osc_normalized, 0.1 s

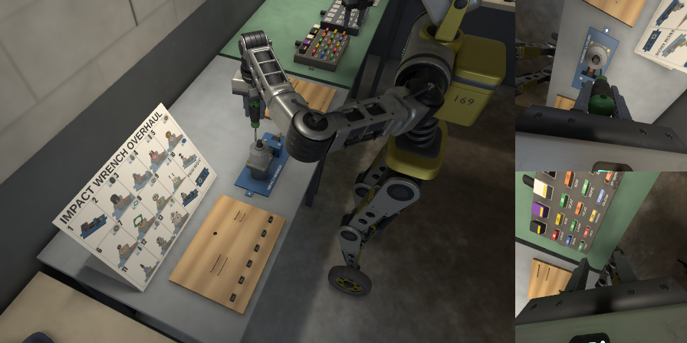R 329 -430 190, 0 0 -100, -77 -64 0, 46. L 438 264 246, -1 2 -100, 98 19 -1, 32. Base. Camera 126 927 911, 26 -56 -79, -91 -42 0

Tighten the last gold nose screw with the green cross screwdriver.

[0.000, 0.000, 0.000, 0.000, 0.000, 0.000, 0.17, 0.001, 0.000, 0.002, -0.002, 0.003, 0.349, 1.00, 0.000, 0.000, 0.000]
